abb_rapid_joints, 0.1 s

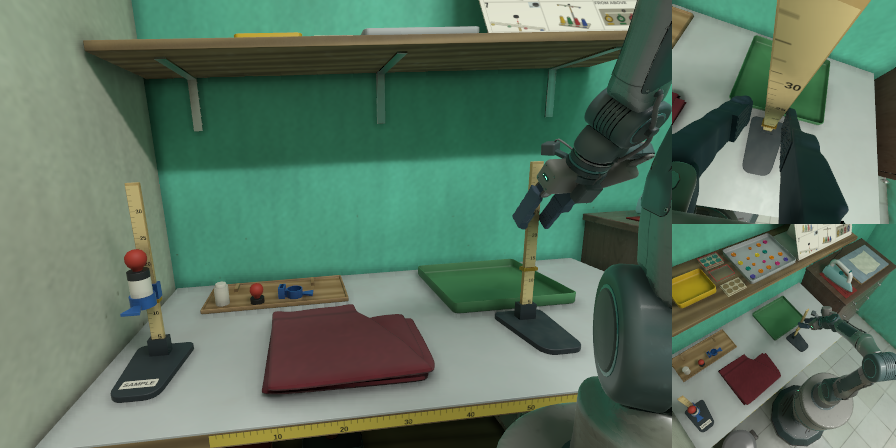R joints 47 -8 136 52 25 105, 390 -266 1035, 61 -18 -77, -27 -96 0, 40. Torso joints 96. Base. Camera -111 369 1196, 92 -34 -21, -35 -93 -4
MoveAbsJ [47.1,-7.7,136.4,52.2,24.7,105.2], vmax, fine, tool0;
g_MoveTo 39.9;
Set_torso [96.5];
Set_base [0.0,0.0,0.0];

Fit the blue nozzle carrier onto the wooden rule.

MoveAbsJ [50.0,-10.7,139.0,52.4,26.8,102.1], vmax, fine, tool0;
